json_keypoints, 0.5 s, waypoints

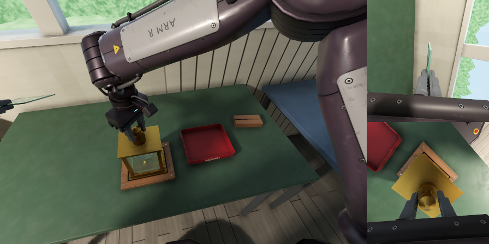R 462 90 210, 0 0 -100, -78 62 0, 38. L 497 393 331, 88 7 -47, 47 3 88, 2. Base. Head -8 48. Camera 133 -8 603, 67 -10 -74, -14 -99 0
{"right": {"points": [461.8, 90.3, 329.8, 484.3, 71.8, 209.8, 438.8, 107.7, 209.7]}, "left": {"points": [391.3, 385.5, 388.1, 502.0, 393.8, 341.2, 491.5, 393.1, 321.6]}, "base": [0.0, 0.0, 0.000], "head": [-0.142, 0.829]}

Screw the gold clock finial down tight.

{"right": {"points": [461.7, 90.1, 329.5, 487.8, 102.0, 209.5, 435.2, 77.8, 209.6]}, "left": {"points": [391.8, 384.9, 388.3, 502.9, 393.2, 342.1, 492.0, 392.5, 321.7]}, "base": [-0.1, 0.0, 0.000], "head": [-0.140, 0.830]}
